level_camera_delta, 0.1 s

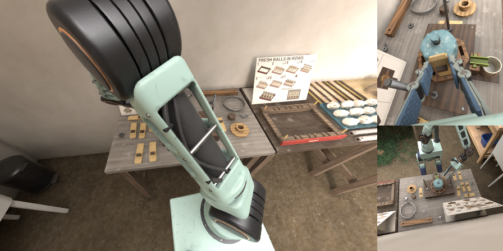R -71 476 464, 62 70 36, 49 0 -87, 35. Base. Camera 669, 0 78 63, 100 0 0

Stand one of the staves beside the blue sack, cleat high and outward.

R501502501501500501492
